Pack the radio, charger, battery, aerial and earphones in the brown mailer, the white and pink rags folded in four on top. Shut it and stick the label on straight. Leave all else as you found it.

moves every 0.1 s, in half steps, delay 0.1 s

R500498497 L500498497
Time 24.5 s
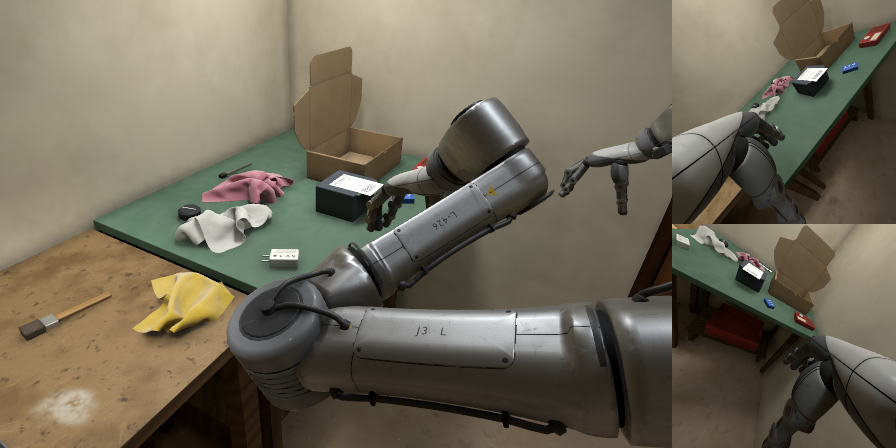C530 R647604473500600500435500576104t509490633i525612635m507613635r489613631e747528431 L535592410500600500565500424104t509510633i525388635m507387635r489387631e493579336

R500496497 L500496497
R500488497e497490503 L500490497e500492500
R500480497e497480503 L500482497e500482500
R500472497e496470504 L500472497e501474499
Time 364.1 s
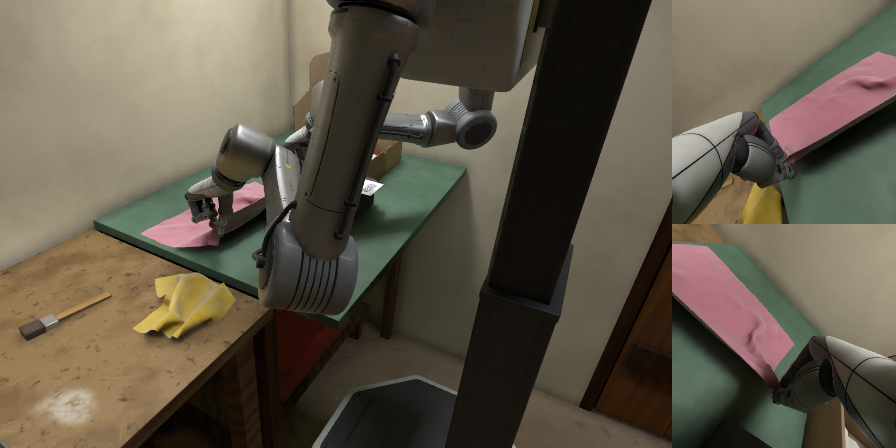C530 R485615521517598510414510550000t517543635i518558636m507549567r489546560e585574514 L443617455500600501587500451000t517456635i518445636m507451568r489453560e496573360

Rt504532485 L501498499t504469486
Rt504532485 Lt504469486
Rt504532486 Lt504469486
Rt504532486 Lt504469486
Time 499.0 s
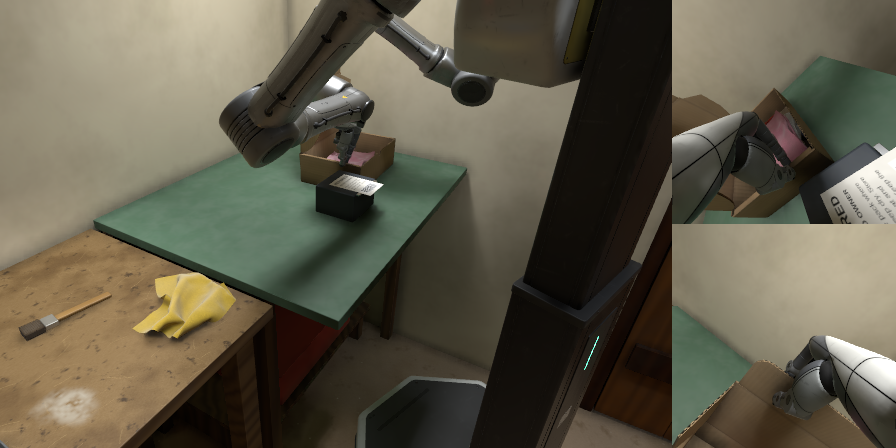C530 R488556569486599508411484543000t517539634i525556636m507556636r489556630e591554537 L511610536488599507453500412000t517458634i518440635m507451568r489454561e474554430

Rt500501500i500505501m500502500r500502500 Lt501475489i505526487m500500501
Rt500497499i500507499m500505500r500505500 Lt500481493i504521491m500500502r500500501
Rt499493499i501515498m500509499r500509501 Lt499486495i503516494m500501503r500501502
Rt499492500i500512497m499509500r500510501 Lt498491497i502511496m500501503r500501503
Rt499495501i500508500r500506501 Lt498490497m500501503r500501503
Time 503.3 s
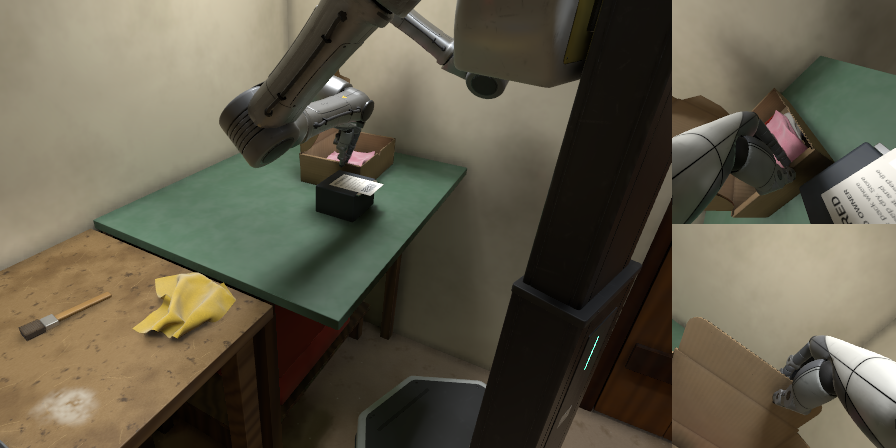C530 R500553593478597510413476543001t517542635i525560636m507559636r489561631e603551545 L511610537487599507453501412000t517459634i518441635m507452571r489454564e474554430

Rt501510496i499496498m500496498r500493500 Lt499477491
Rt503524490i497489494m500491497r500497499 Lt499477491
Rt505537482i496483491m499488495r500495498 Lt499477491
Rt505539480i497481491m499489495r500493497 Lt499477490
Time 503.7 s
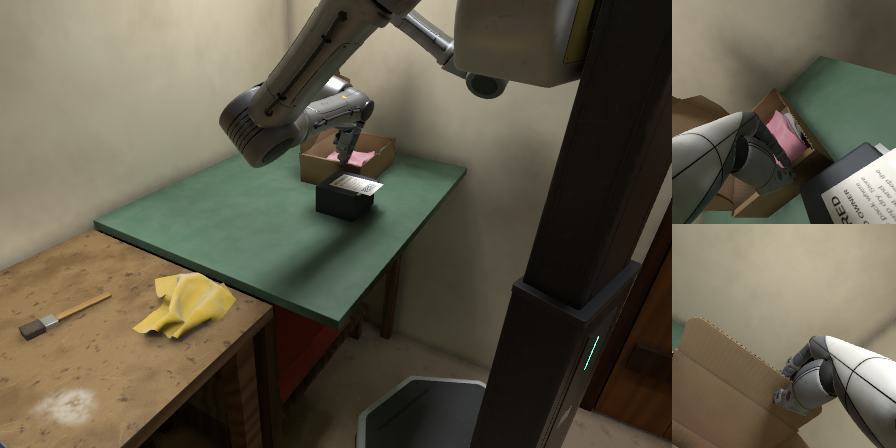C530 R500553593478597510413476543000t517543634i525558635m507558635r489558632e603551545 L511610537487599507453501412000t517459634i518441635m507452571r489454564e474554430

Rt505537480m499488494r500493497 Lt499477490
Rt504536481i500480491 Lt499477490
Rt504537480r501493497 Lt499477491
Rt504537480 Lt499477491
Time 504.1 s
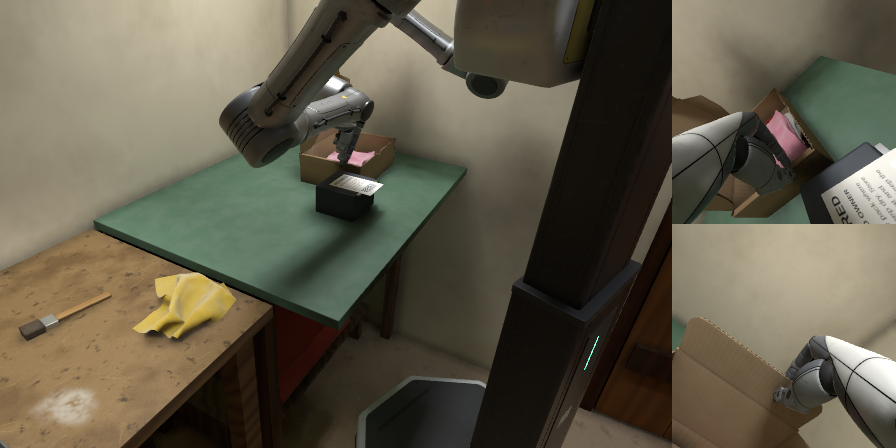C530 R500553593478597510413476543000t518545634i519558635m507558635r488558632e603551545 L511610537487599507453501412000t517459634i518441635m507452571r489454564e474554430

Rt504536480i499481491 Lt499477491
Rt504536481i498482491 Lt499477491
Rt504536481 Lt499477491
Rt504536481i494484492 Lt499477491
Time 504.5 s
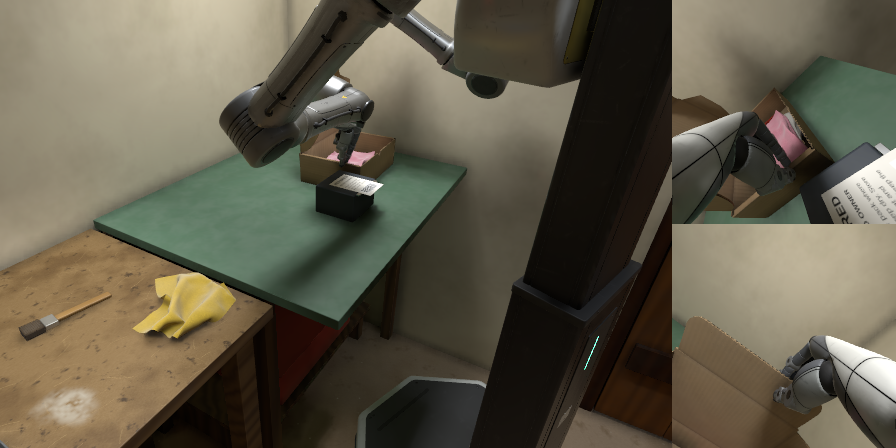C530 R500553593478597510413476543000t518545634i527557635m507558635r489558632e603551545 L511610537487599507453501412000t517459634i518441635m507452571r489454563e474554430

Rt504537480 Lt499477490
Rt504536481 Lt499477490
Rt504536481i497482492 Lt499477491
R501498499501502501500t504536481i498481491 Lt499477491
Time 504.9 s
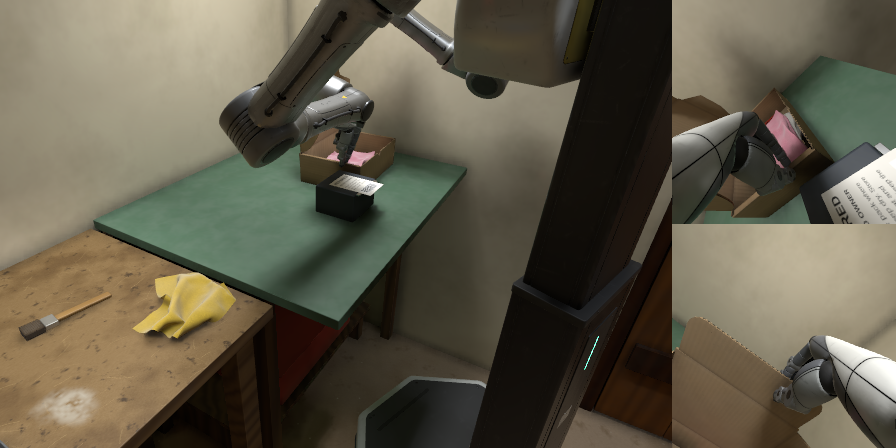C530 R500553593478597510413476543000t518545634i523558635m507558635r489558632e603551545 L511610537487599507453501412000t517459634i518441635m507452571r489454564e474554430

R503498497503502506500t504536481i497482492 Lt499477491
R504500496506500508500t504536481i494483492 Lt499477491
R504500496506500511500t504536481r500492496 Lt499477491
R507500496506502511500t504536481i497482491 Lt499477491
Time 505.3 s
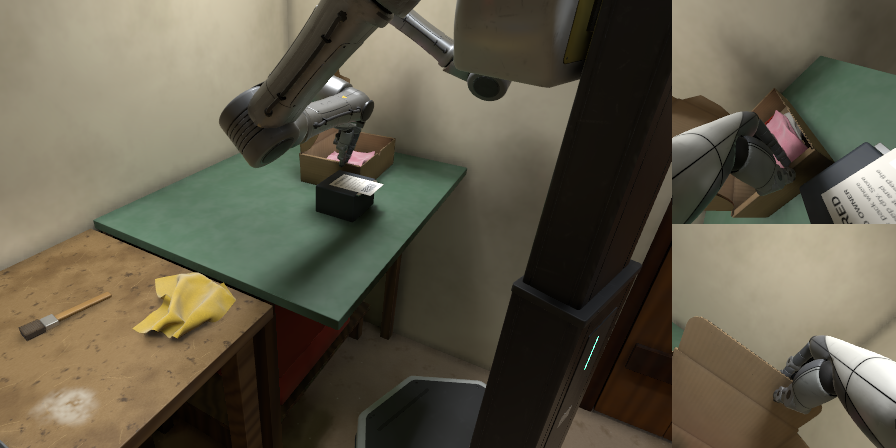C530 R500553593475596512414472543000t518545634i524558635m507558635r489558632e605553544 L511610537487599507453501412000t517459634i518441635m507452571r489454564e474554430

R506500494507502513500t504536481i495483492 Lt499477490
R506500494507500516500t504536481 Lt499477490
R507500496507500516500t504536481i500481491m498487493 Lt499477490
R507502496507502516500t504536481 Lt499477491
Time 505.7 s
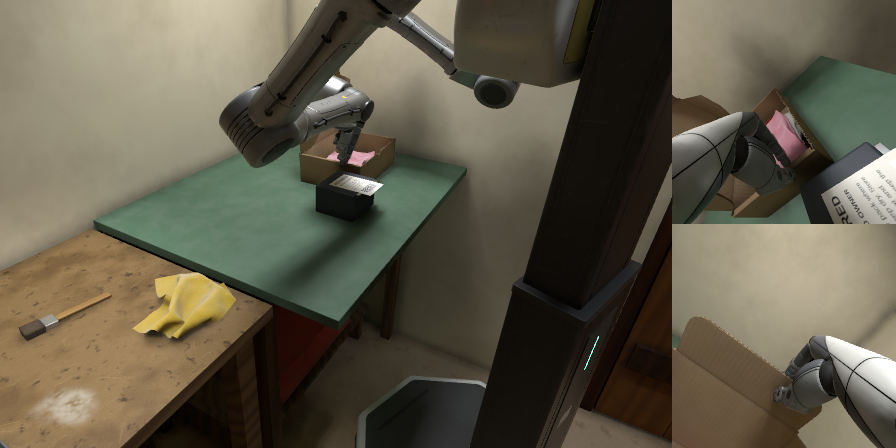C530 R501553592465592517417461541000t518545634i519558635m507558635r489559632e610558539 L511610537487599507453501412000t517459634i518441635m507452571r489454563e474554430

R506502494507502516500t503536481 Lt499477491
R506500494507502513500t503535481 Lt498477491
R504500496506502511500t503535481 Lt498477491
R503500497504502510500t503535481i499482491 Lt498477491
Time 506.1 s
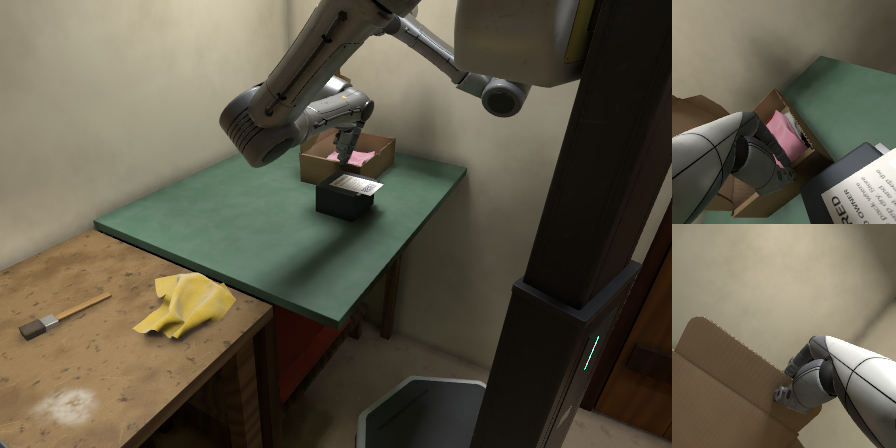C530 R502554592456587522422451539000t518545634i522558635m505558635r489559632e613562534 L511610537487599507453501412000t517460634i518441635m507452571r489454563e474554430

R501500496504502507500t503535481 Lt498476491
Rt503535482i501481491 Lt498477491
Rt502535482i503480491 Lt498477490
Rt502535482i503479490 Lt498477490
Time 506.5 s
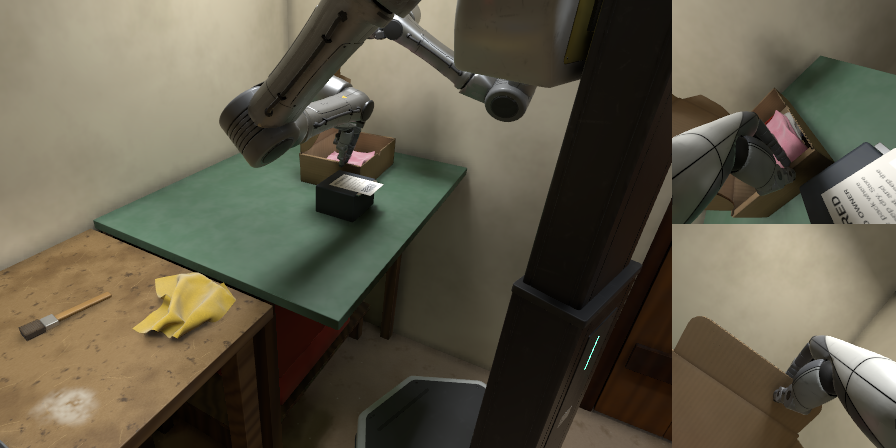C530 R502554592454585524424448538000t518545634i518558634m505558635r489559632e614563533 L511610537487599507453501412000t517460634i518441635m507452571r489454563e474554430

R499500499500502503500t502535482i501481491 Lt498477490
Rt501535482i497484493 Lt498477491
Rt501535482i496485494 Lt498477491
Rt501535482i494487494 Lt498477491
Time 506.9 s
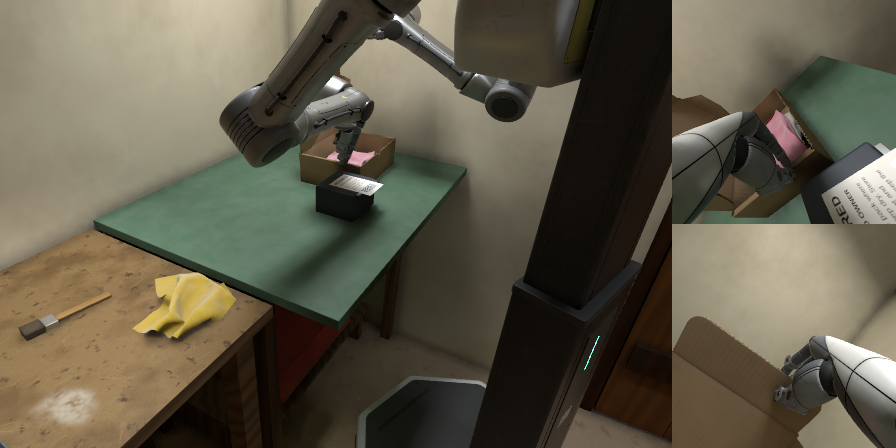C530 R502554592453585524424447538000t518544634i528558635m505558635r489559632e614563532 L511610537487599507453500412000t517459634i518441635m507452571r489454563e474554430

Rt501534482i497483492 Lt498477491
R501498499t501534482 Lt498477491
Rt501534482r500490495 Lt498477491
R500500497t501534482i496485493 Lt498476491
R500502497503500506500t501534482m501486492 Lt498477491i504523489
R501504496504500507500t501534482 Lt498477490
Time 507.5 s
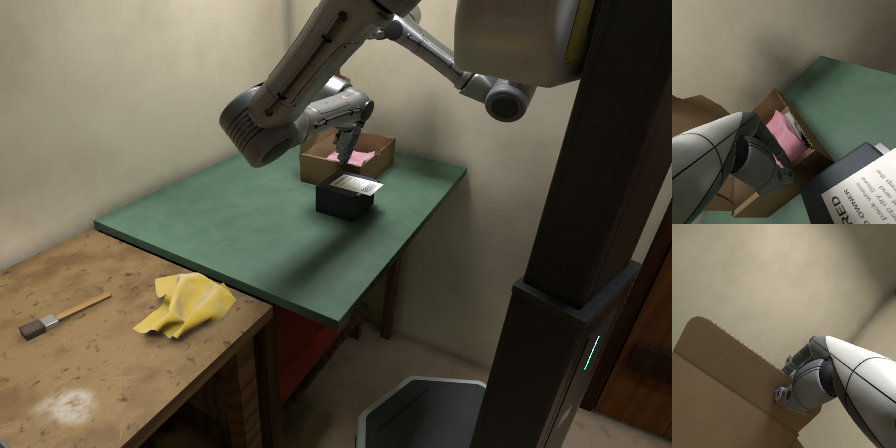C530 R502554592453585524424447538000t518545634i526559635m505558636r489559632e614563532 L511610537487599507453501412000t517460634i518441635m507452571r489454563e474554430

R504508496504502510500t501534483i496484493 Lt498477490
R501512496504502513500t501534483 Lt498477491
R501516496507500513500t501533483 Lt498477491
R501518496507500513500t501533483r500490495 Lt498477491
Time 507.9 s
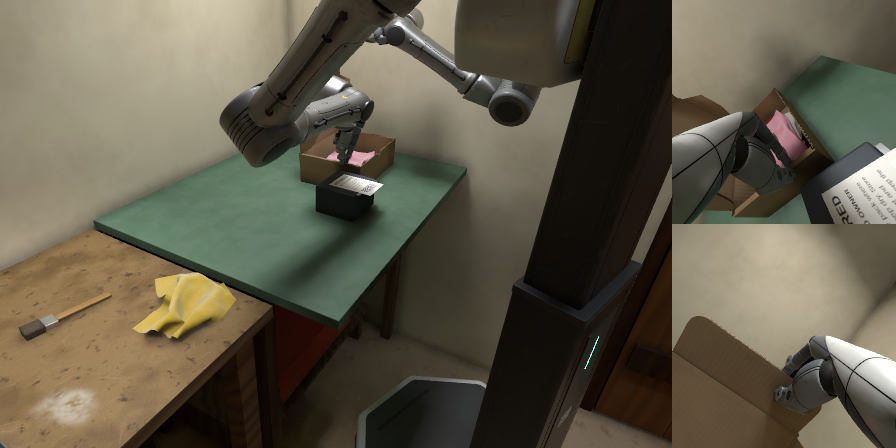C530 R503554592446580527428440536000t518545634i526559635m509558636r489560632e616565528 L511610537487599507453501412000t517459634i519441635m507452571r489454563e474554430

R504522496506502514500t501533484 Lt498477491
R504526496506502514500t501533484 Lt498477491
R501528496504502513500t501532484r500490495 Lt499477491
R500530497506500511500t504535481i495480490m496487494r500494497 Lt499477491
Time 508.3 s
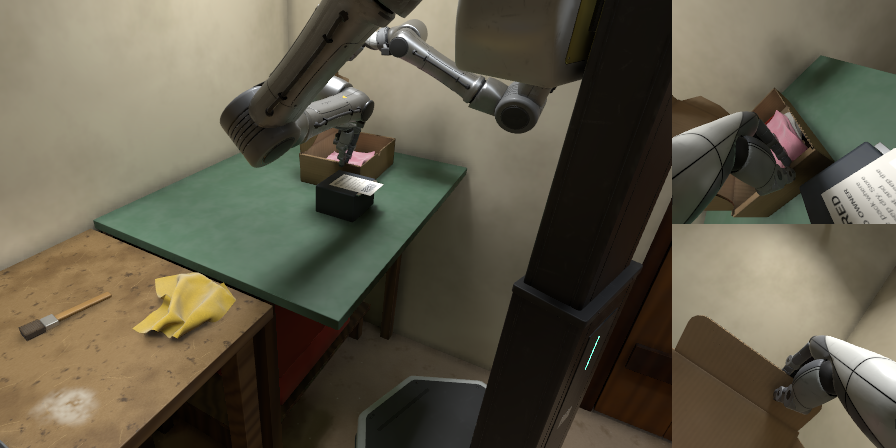C530 R504556591438572531435431532000t518546634i526559635m510559636r489560632e619568523 L511610537487599507453501412000t517459634i519441635m507452571r489454563e474554430

R500530497506500511500t504535481 Lt499477491
R501528499503502511500t504535481r500495498 Lt499477491
R501524499503502511500t504534481i498479490 Lt499477491
R503524497504500513500t504534481 Lt499477491
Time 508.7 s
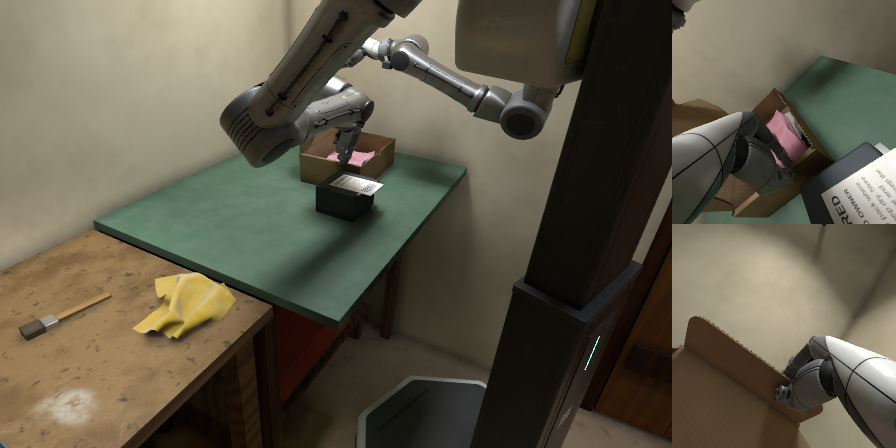C530 R504559591432565534442424529000t518547634i522560635m506560636r489560631e621570518 L511610537487599507453501412000t517459634i519441635m507452571r489454563e474554430

R503524497504500513500t504534481m500486493 Lt499477491
R500522497506500511500t504535481i494481491 Lt499477491
R500522497504500510500t504535481r500496499 Lt499477491
R500522497504500510500t504535481m498487494 Lt499477491
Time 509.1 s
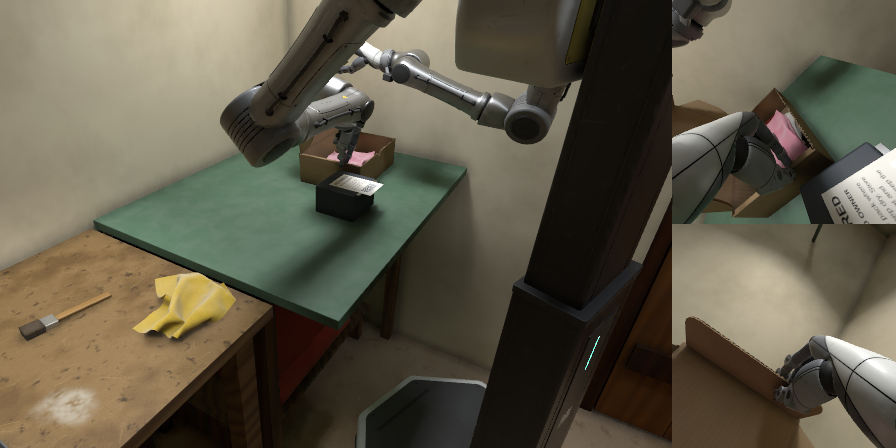C530 R504561591426556537450417525000t518546634i529559635m508559636r489559631e622572515 L511610537487599507453501412000t517459634i519441635m507452571r489454563e474554430

R500520497504500510500t504535481 Lt499477491
R500516497503500506500t504535481 Lt499477491
R500514497501500504500t504535481i493480491 Lt500477491
Rt504535481m499487493 Lt500477491
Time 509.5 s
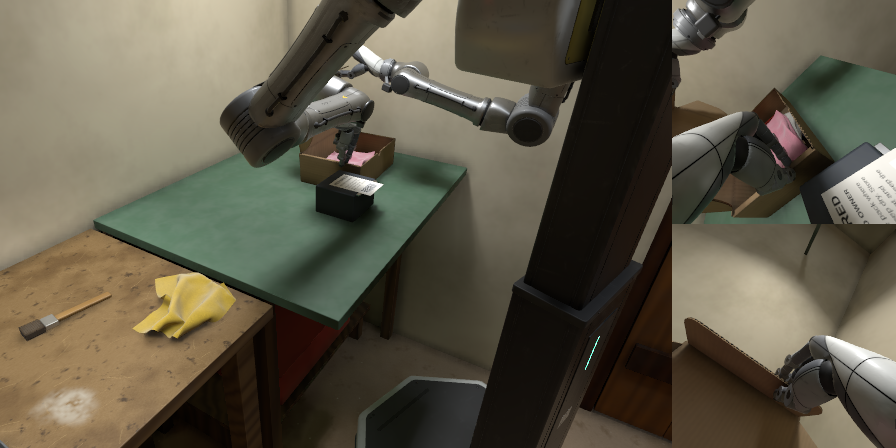C530 R504563591423550539455413522000t518546634i528559635m507559636r489559631e623572514 L511610537487599507453501412000t517459634i519441635m507452571r489454563e474554430

Rt504535481 Lt500477491
Rt503535481i501479490 Lt500477491
Rt503535481 Lt500477491
Rt503535481 Lt500477491
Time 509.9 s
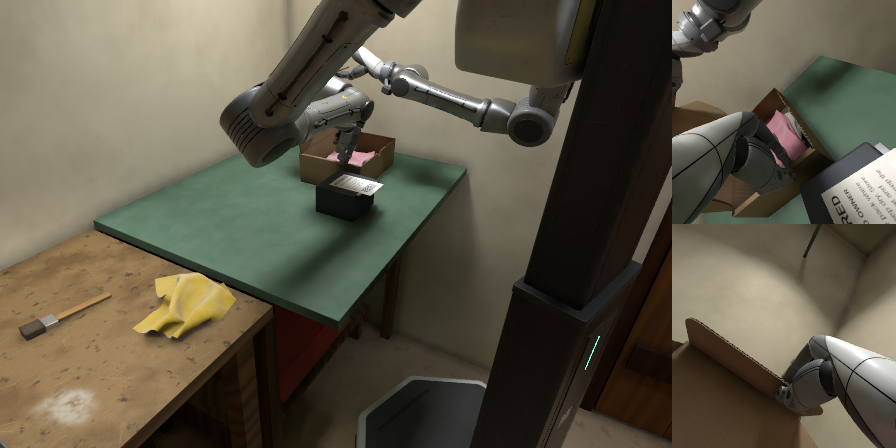C530 R504563591422548540457412521000t518546634i520559635m507560636r488559631e623572514 L511610537487599507453501412000t517459634i519441635m507452571r489454563e474554430

R499510499t503535481 Lt500477491
R499514499500500503500t502535481 Lt500477491
R499518499501500507500t502535481 Lt500477491
R499522499501500507500t502535481 Lt500477491
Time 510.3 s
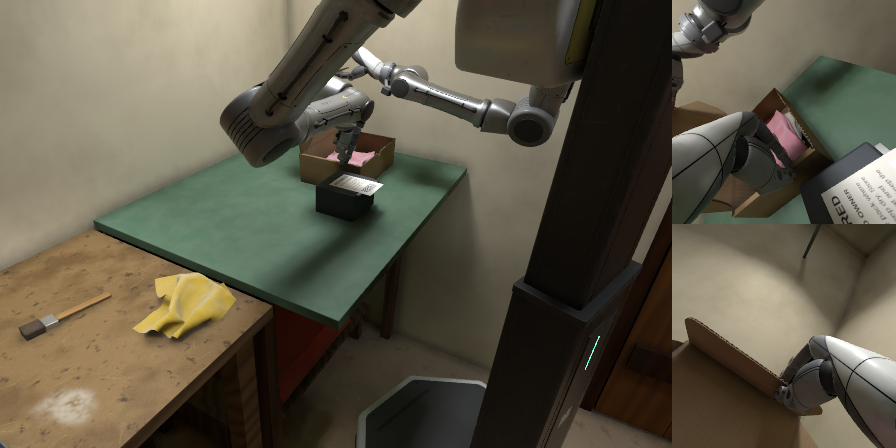C530 R504564591421547540458412521000t518546634i521559635m507560636r488559631e623572514 L511610537487599507453501412000t517459634i519441635m507452571r489454563e474554430

R499524499503500508500t502535481 Lt500477491
R500528500504498510500t501535481 Lt500477491
R497530500504498513500t501535481 Lt501477491
R497532500503500511500t501535481 Lt501477491
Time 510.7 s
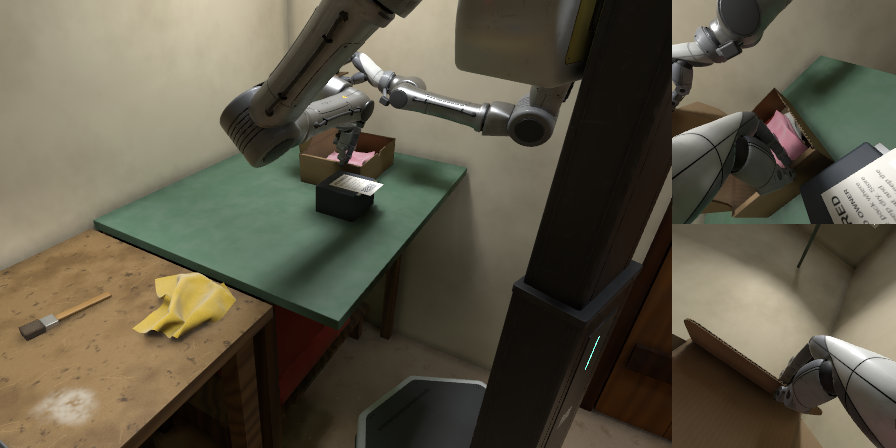C530 R504566591418538542465408517000t518546634i521560635m507560636r488559631e623572515 L511610537487599507453501412000t517459634i519441635m507452571r489454563e474554430

R496532501503500511500t501535481m498485493 Lt501477491
R496532501504500510500t500534481 Lt501477491
R494534503503500508500t500534482 Lt501477491
R494534503501500507500t500534482 Lt501477491
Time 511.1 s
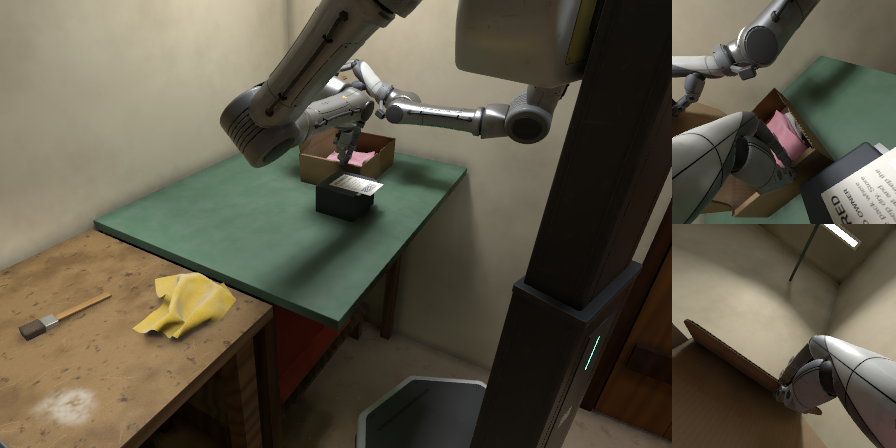C530 R503569591414526544477403511000t518547634i521561635m506561636r488560631e621571517 L511610537487599507453501412000t517459634i519441635m507452571r489454563e474554430

R494532503501498507500t504534481r500494498 Lt501477491
R496532501500498506500t504534481m500484493 Lt501477491
R499530501499500501500t504534481 Lt501477491
R500526500496500499500t504534481 Lt501477491
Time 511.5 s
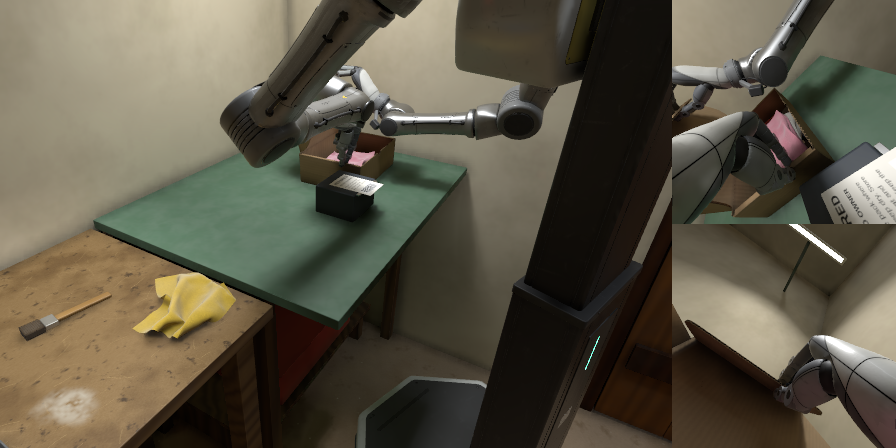C530 R501572592411514544488401505000t518547633i521562636m506563636r488561632e615569520 L511610537487599507453501412000t517459634i519441635m507452571r489454563e474554430

R500524500494500497500t504534482 Lt501477491
Rt504534482 Lt501477491
Rt504534481 Lt502477491
Rt504534481 Lt502477491
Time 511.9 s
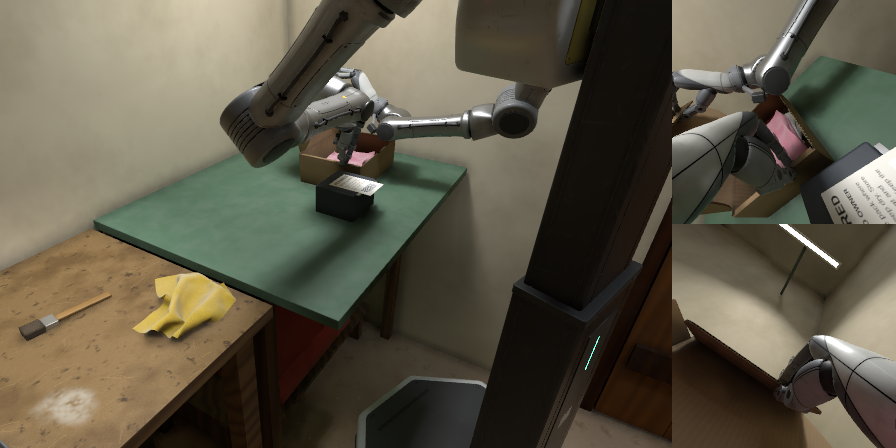C530 R500573593411511545490401505000t518548633i521562636m506563637r488561632e614569520 L511610537487599507453501412000t517459634i519441635m507452571r489454563e474554430

Rt504533481 Lt502477491
Rt504533481 Lt502477491
Rt504533481 Lt502477491
Rt504533481 Lt502477491
Rt504532483m499485494 Lt502477491
R504516499t502516493i500489496m500492497r500497499 Lt502477491
R506514497494498492500t500499500i500499500m500499500r500499500 Lt502477491
R506512497493498490500i500501500m500501500r500501500 Lt502477491
R506506497t500499500 Lt502477490
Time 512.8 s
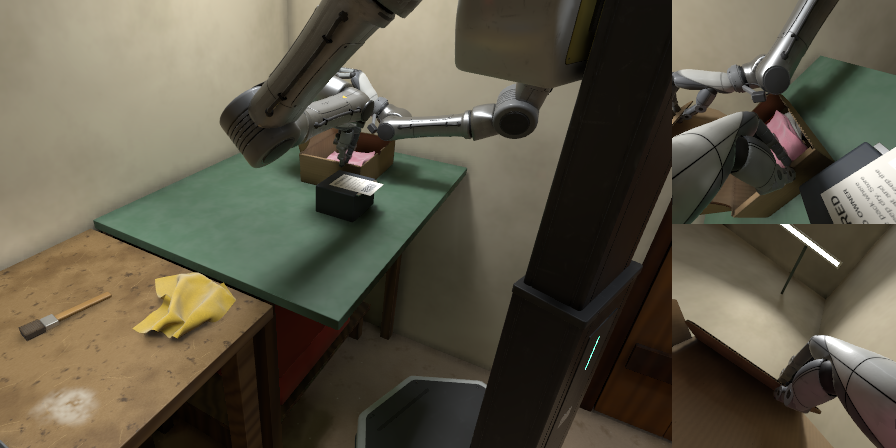C530 R501574592411514544488401506003t518546634i521565637m507566638r488564633e616570520 L511610537487599507453501412000t517459634i519441635m507452571r489454563e474554430

R506500497496500493500i500499499m500499499r500500499 Lt502477490
R506498497t500499500m500499499r500500499 Lt503477490
R504496499497500497500t499494500i499502499m500503499r500503499 Lt503477491
R504496499497500497500t498487500i501506499m500505498r500506499 Lt503477491
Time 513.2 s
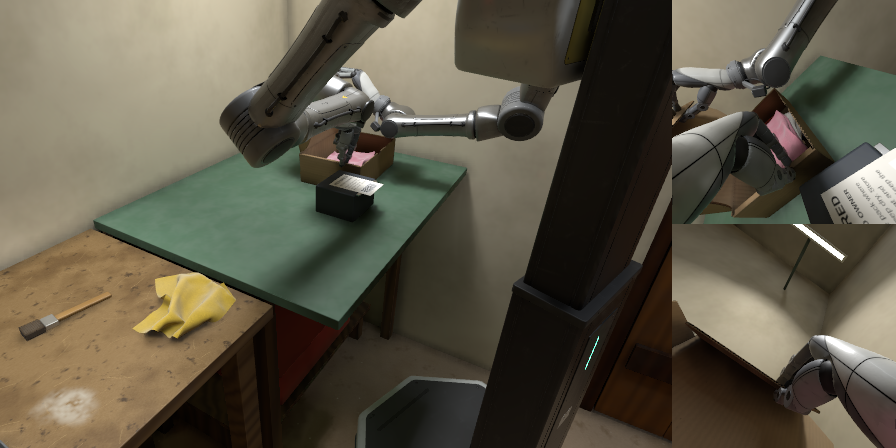C530 R502574592412517544485401508006t518545634i521567636m506567638r488565633e617570519 L511610537487599507453501412000t517459634i519441635m507452571r489454563e474554430

R504496499499500496500t497484500i502510498m500509497r501507499 Lt503477491
R504496499499500496500t498486500i502513498m500511497r501508498 Lt503477491
R503494497499500496500t498488500i503514498m500513498r501510498 Lt503477491
R503494497497500497500t498489500i503512500m500511499r501513498 Lt503477491
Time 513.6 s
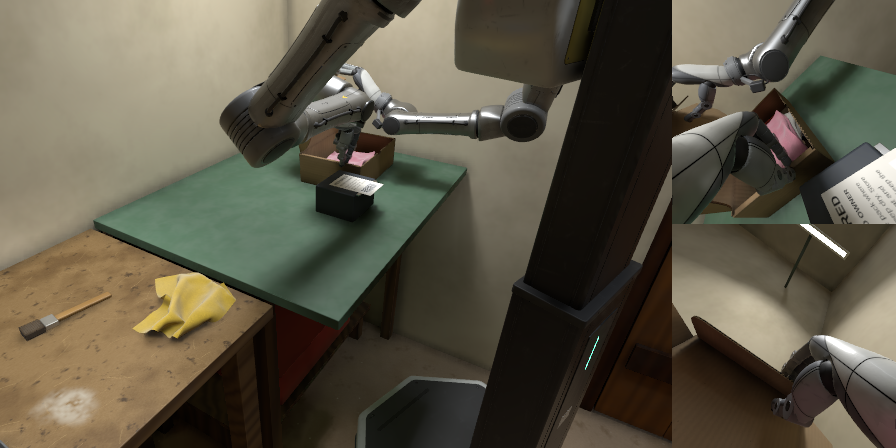C530 R503572592412520544482402509034t515528634i523579634m507578634r489576631e620571518 L511610537487599507453501412000t517459634i519441635m507452571r489454563e474554430

R503494497497500497500t498488500i502508501m500508501r501517498 Lt503477491
R503494497t498488500i500507501m500507501r500517498 Lt503477491
R504492499500500497500t498488500i499508501m500508501r500512500 Lt503477491
R506492497t498489500i499511501m500510501r499506502 Lt503477491
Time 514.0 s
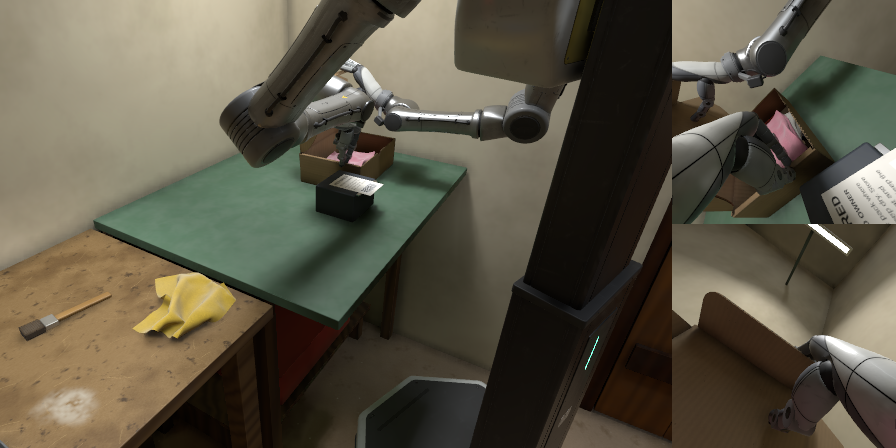C530 R503572591413522543480403511057t513516634i525590635m507588635r490593629e621571517 L511610537487599507453501412000t517459634i519441635m507452571r489454563e474554430

R504492496499500499500t498489500i500512500m500510500r499503502 Lt503477491
R503494497497498497500t498489500i500511500m500511500r499505502
R503492497t498489500i500510500m500511500r500508501
R504494496500500497500t498489500i500508500m500511501r500508500
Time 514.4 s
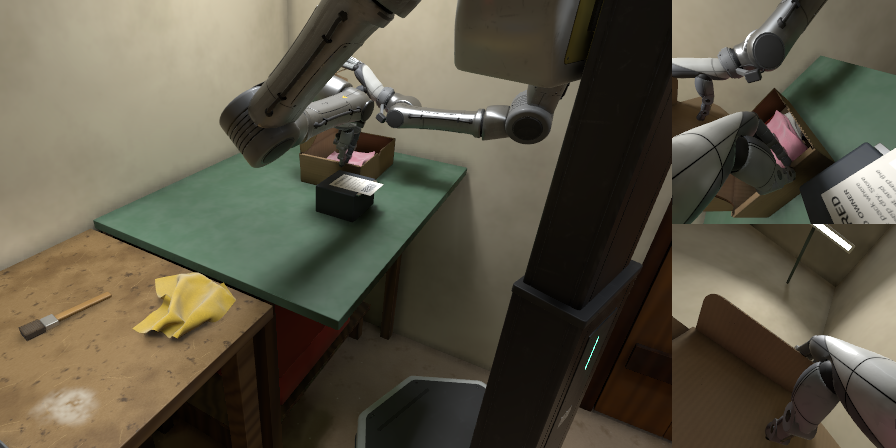C530 R504570591413525542478403512088t510500634i525606635m507603635r489602631e623571517 L511610537487599507453501412000t517459634i519441635m507452571r489454563e474554430

R507496496t499491499i500505499m500508500r500508500
R510496496497502497500r500506500
R514496494496502496500
R521496493497502494500
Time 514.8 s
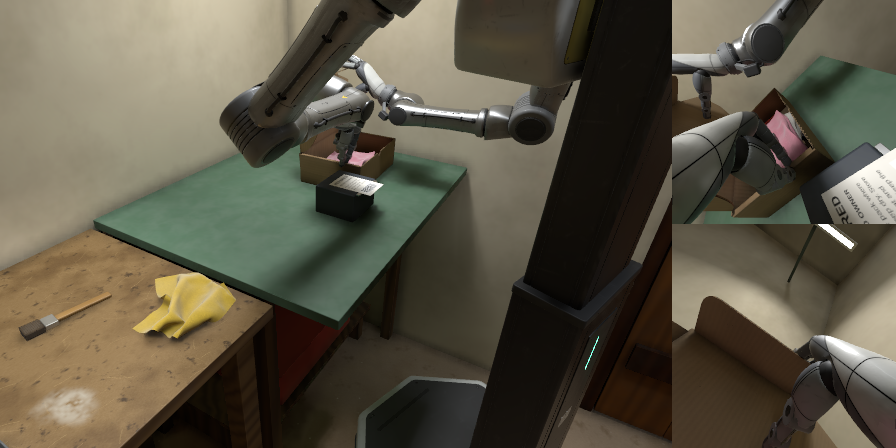C530 R506570590414528543476404513104t509490633i525610636m507612635r489612631e625572514 L511610537487599507453501412000t517459634i519441635m507452571r489454563e474554430

R528496491499502493500
R531496491497502492500
R534496491496504490500
R534498491494504492500
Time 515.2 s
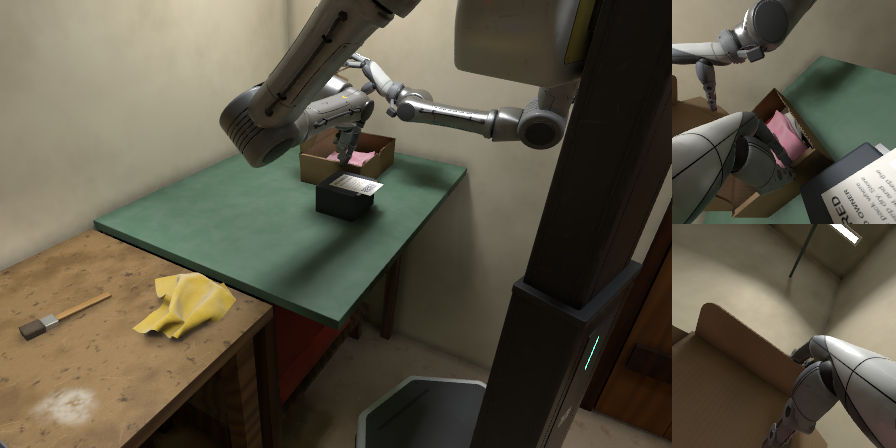C530 R512569589417534544470406516104t509490633i525610636m507613635r489613631e630573510 L511610537487599507453501412000t517459634i519441635m507452571r489454563e474554430

R531500494494504492500
R531502500491506492500
R525504500487508493500
R518504501482512496500i500504499
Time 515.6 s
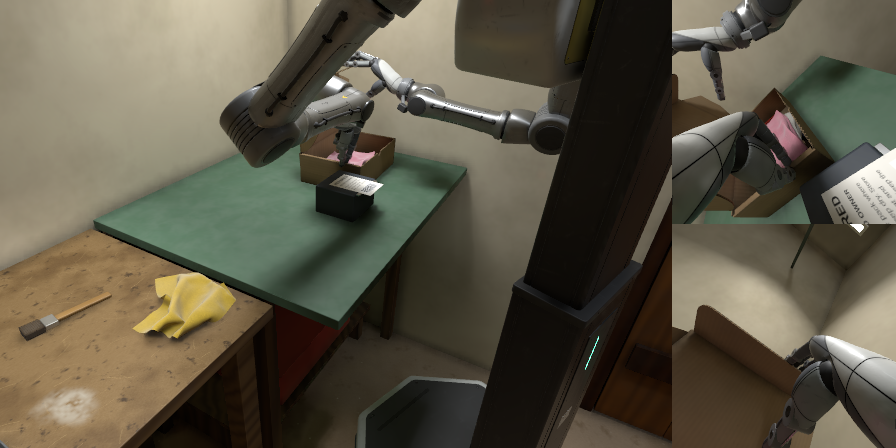C530 R519570588421542544465409523104t509490633i525610636m507613635r489613631e633575504 L511610537487599507453501412000t517459634i519441635m507452571r489454563e474554430

R516502504477514495500
R516504504476514496500
R516506504476516496500i501500500
R516506507477516495500i500499500
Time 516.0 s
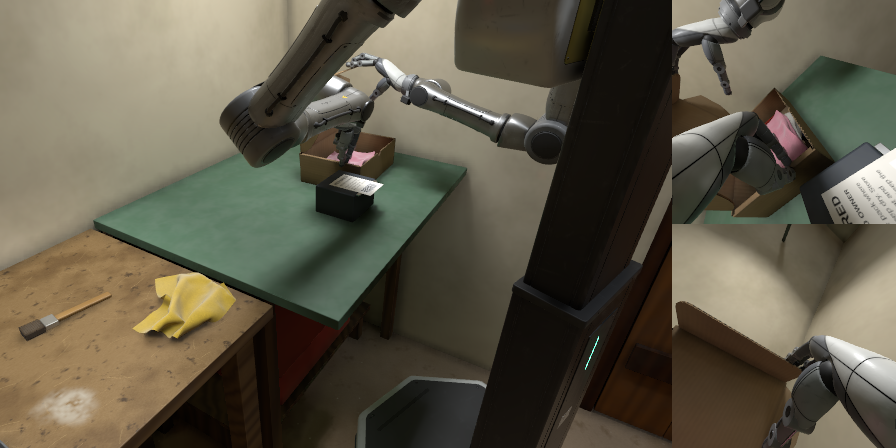C530 R523572590427552544465416542104t509490633i525614634m507613635r489614631e625577492 L511610537487599507453501412000t517459634i519441635m507452571r489454563e474554430

R516506510477514495500
R516508510476514496500
R516510510476516496500
R516508510476516496500m499497501e452496481
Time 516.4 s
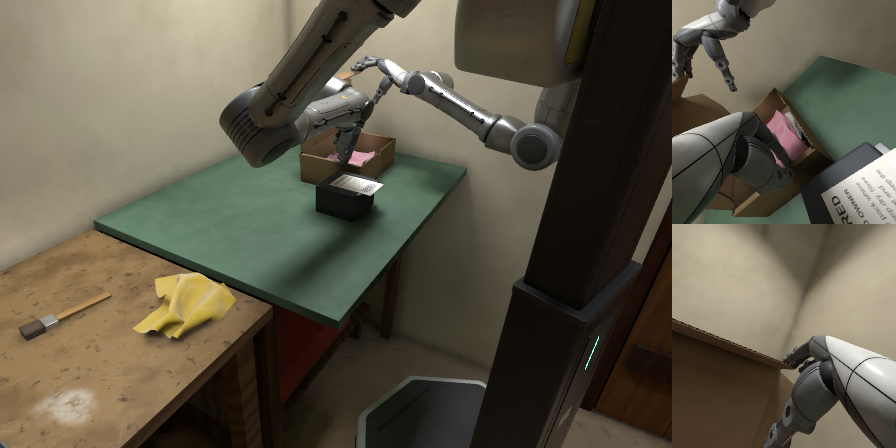C530 R526574591432561541467425558104t509490633i525612635m507615635r489613631e617578486 L511610537487599507453501412000t517459634i519441635m507452571r489454563e474554430

R516508510476516493500m500499500e466496495
R517508511476516493500i499497501e472496500
R516508510479514496500e479496504 Lt506477490i503523489
R513506507482512496500i500499501m500501500e487498510
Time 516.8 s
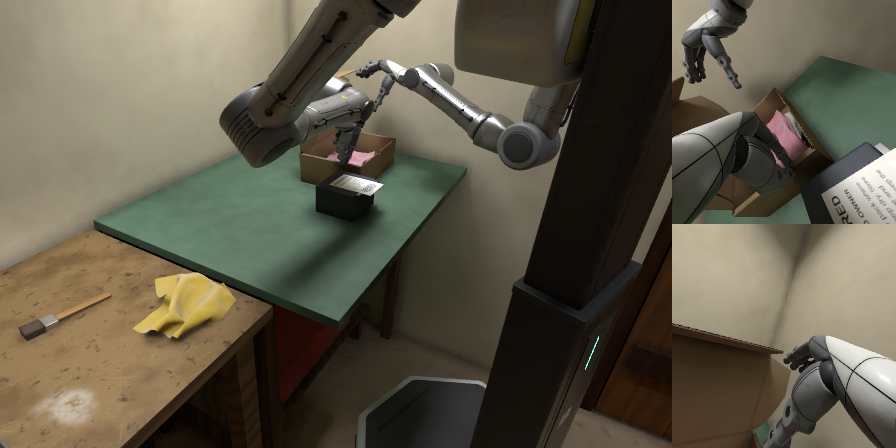C530 R530577594440572535473441576104t509490633i525612635m507612635r489613631e609577484 L511610537487599507453501412000t517459634i519441635m507452571r489454563e474554430

R510504507484510496500e493498513
R507502504489506497500e496498513 Lt506477491i504522490
R504502501493504499500e497500509
R503500500
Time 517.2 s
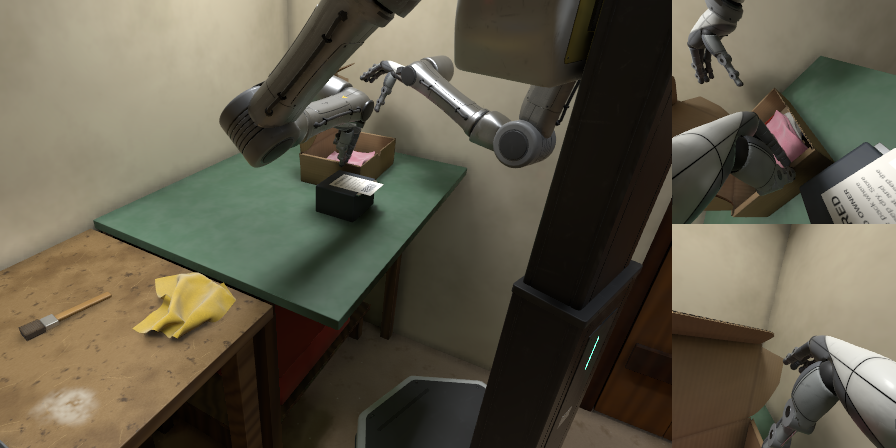C530 R532578595444577531477450583104t509490633i525612635m507613635r489613631e608577486 L511610537487599507453501412000t517459634i518441635m507452571r489454563e474554430

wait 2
Ri500501500
Ri499501500m499491500r500498500
Ri496500500m498468493r499474500
Ri493500500m499444471r499442481
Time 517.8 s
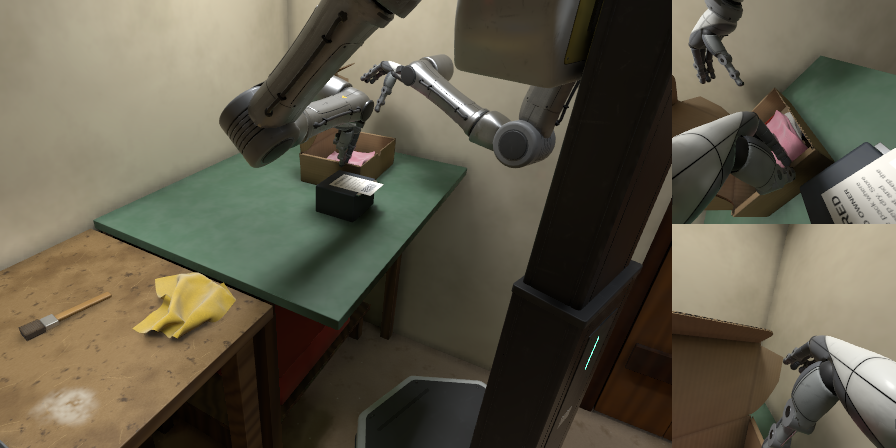C530 R532578595444577531478450584104t509490633i525612635m506611635r489613631e608577486 L511610537487599507453501412000t517459634i519440635m507452571r489454563e474554430

R501498499i493500499m501446455r500436454
Rm501468454r501458447
Rm501489472r502486462
Rr501498484 Lt506477491i503523489
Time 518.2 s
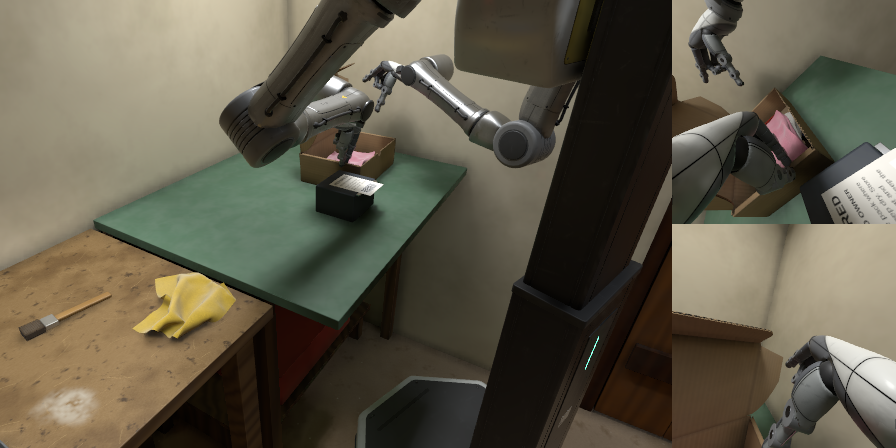C530 R532578595444577531478450584073t509490633i517609635m506549593r488545591e608577486 L511610537487599507453501412000t517459634i519440635m507452571r489454563e474554430

Rm500499496r501499493 Lt506477491
Rr500501495 Lt506477491
R499500504m500500499r500501497 Lt506477491
R497502509500502503500e502500513 Lt506477491
